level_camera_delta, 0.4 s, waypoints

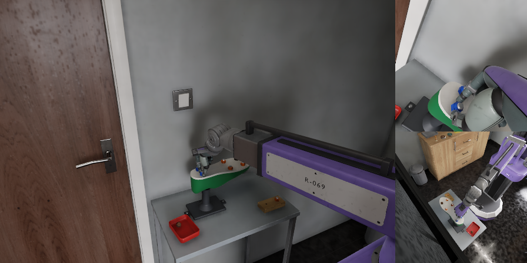R 7 550 845, 0 100 -2, -41 2 91, 0, tips 15 35 121, 17 63 122, 7 32 72, -8 28 67, -17 30 58. Base. Camera 755, -1 41 91, 100 2 0

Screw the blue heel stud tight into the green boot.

R499500501502599498500t504514495i501488497m500501497r500500497l500500499 B500500500
